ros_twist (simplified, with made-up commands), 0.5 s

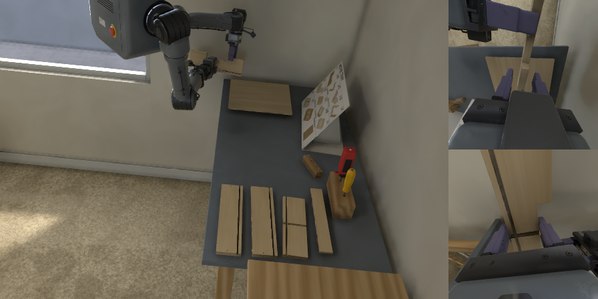R 545 152 136, 78 57 -25, 20 15 97, 61. L 616 89 189, -20 -14 -97, 79 56 -25, 42. Base. Camera -750 -1489 1192, 52 60 -61, 79 -61 8

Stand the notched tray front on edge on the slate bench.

right_twist: {linear: {x: 0.000, y: 0.000, z: 0.000}, angular: {x: 0.00, y: 0.00, z: 0.00}}
right_gripper: {position: 0.051}
left_twist: {linear: {x: -0.022, y: -0.014, z: -0.094}, angular: {x: 0.00, y: 0.00, z: 0.00}}
left_gripper: {position: 0.042}
cmd_vel: {linear: {x: 0.000, y: 0.000}, angular: {z: 0.000}}
